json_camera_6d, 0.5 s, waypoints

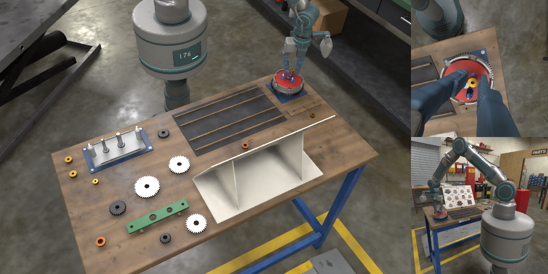R 370 -275 1524, 2 64 77, 100 5 -6, 24. Base. Camera 1084, -1 -64 -77
{"arm": {"position": [0.370, -0.275, 1.524], "rotation": [0.075, -0.765, 0.640, 0.997, 0.046, -0.062], "gripper": 0.024}, "base": [0.000, 0.000, 0.000]}

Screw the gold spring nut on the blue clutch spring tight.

{"arm": {"position": [0.364, -0.284, 1.531], "rotation": [-0.897, -0.331, 0.294, 0.443, -0.693, 0.569], "gripper": 0.024}, "base": [0.000, 0.000, 0.000]}
